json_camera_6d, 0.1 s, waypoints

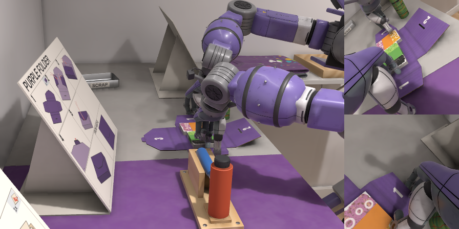R 72 21 1338, 4 98 22, -42 -18 89, 30, tips 16 16 107, 16 78 108, 6 44 75, -10 40 66. L 98 90 1104, -2 96 28, 17 28 -94, 48, tips 15 -4 124, 15 -90 125, 6 -44 74, -9 -40 66. Base. Camera 481, 3 -94 -35
{"right": {"position": [0.072, 0.021, 1.338], "rotation": [-0.907, 0.126, -0.401, -0.418, -0.183, 0.890], "gripper": 0.030, "thumb": [0.016, 0.016, 0.107], "index": [0.016, 0.078, 0.108], "middle": [0.006, 0.044, 0.075], "ring": [-0.010, 0.040, 0.066]}, "left": {"position": [0.098, 0.090, 1.104], "rotation": [0.985, -0.032, 0.167, 0.169, 0.280, -0.945], "gripper": 0.048, "thumb": [0.015, -0.004, 0.124], "index": [0.015, -0.090, 0.125], "middle": [0.006, -0.044, 0.074], "ring": [-0.009, -0.040, 0.066]}, "base": [0.000, 0.000, 0.000]}

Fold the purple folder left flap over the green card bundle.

{"right": {"position": [0.072, 0.015, 1.334], "rotation": [-0.907, 0.126, -0.401, -0.410, -0.054, 0.910], "gripper": 0.030, "thumb": [0.017, 0.017, 0.106], "index": [0.016, 0.078, 0.108], "middle": [0.006, 0.044, 0.075], "ring": [-0.010, 0.040, 0.067]}, "left": {"position": [0.099, 0.094, 1.105], "rotation": [0.987, -0.032, 0.157, 0.160, 0.268, -0.950], "gripper": 0.050, "thumb": [0.016, -0.003, 0.124], "index": [0.015, -0.094, 0.125], "middle": [0.006, -0.044, 0.074], "ring": [-0.009, -0.040, 0.067]}, "base": [0.000, 0.000, 0.000]}
